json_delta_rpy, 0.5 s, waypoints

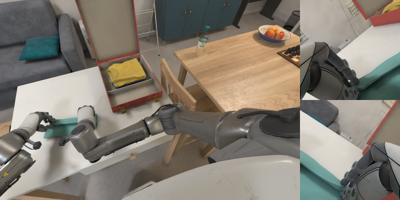R 581 102 37, 37 -1 -93, 92 -14 37, 4, tips 17 40 134, 25 59 137, 7 62 135, -11 61 132. L 629 276 36, 33 -18 -93, -87 31 -37, 3, tips 17 -41 134, 26 -60 136, 6 -61 134, -11 -61 132. Base. Head -24 53. Camera 121 -28 683, 54 -25 -80, -41 -91 0

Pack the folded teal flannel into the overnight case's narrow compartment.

{"right": {"position": {"x": -9.3, "y": 1.7, "z": 4.7}, "rotation": {"roll": 2.9, "pitch": 17.1, "yaw": 0.5}, "grip": 0.31, "thumb": {"thumb_x": -2.0, "thumb_y": -14.1, "thumb_z": 0.0}, "index": {"index_x": -0.1, "index_y": 15.9, "index_z": -1.8}, "middle": {"middle_x": 0.0, "middle_y": 12.1, "middle_z": 0.0}, "ring": {"ring_x": 0.0, "ring_y": 14.0, "ring_z": -1.0}}, "left": {"position": {"x": -8.3, "y": 1.8, "z": 4.4}, "rotation": {"roll": 5.9, "pitch": 16.7, "yaw": 1.0}, "grip": 0.31, "thumb": {"thumb_x": -2.2, "thumb_y": 15.0, "thumb_z": 0.6}, "index": {"index_x": -1.7, "index_y": -14.9, "index_z": -0.9}, "middle": {"middle_x": 0.0, "middle_y": -13.5, "middle_z": 0.5}, "ring": {"ring_x": 0.0, "ring_y": -14.8, "ring_z": -0.4}}, "base": {"forward": -0.2, "left": 0.0, "turn_left": 0.0}}
